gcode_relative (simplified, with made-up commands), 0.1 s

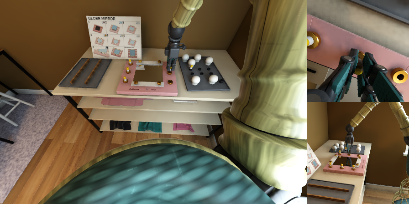R 689 -345 79, 1 0 -100, -97 25 -1, 11. Base. Head -19 52. Camera 121 -24 520, 58 -20 -79, -33 -95 0

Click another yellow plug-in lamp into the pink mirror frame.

G91 G1 X-0.8 Y0.2 Z-3.1 A0.0 B0.0 C0.0 S0.0
